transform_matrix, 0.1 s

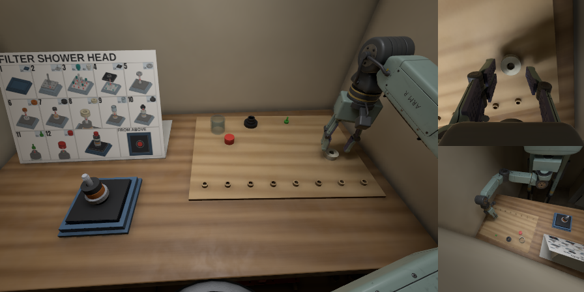R 658 -359 59, 0 1 -100, -33 -94 -1, 49. Base. Head -3 43. Camera 239 -4 465, 72 -4 -69, -5 -100 0
matrix: 0.945 -0.328 -0.002 0.658 -0.328 -0.945 0.009 -0.359 -0.005 -0.008 -1.000 0.059; gripper: 0.049
base: 0.000 0.000 0.000
head: -0.050 0.759

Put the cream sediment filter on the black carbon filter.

matrix: 0.945 -0.328 0.001 0.659 -0.328 -0.945 0.002 -0.359 0.000 -0.002 -1.000 0.054
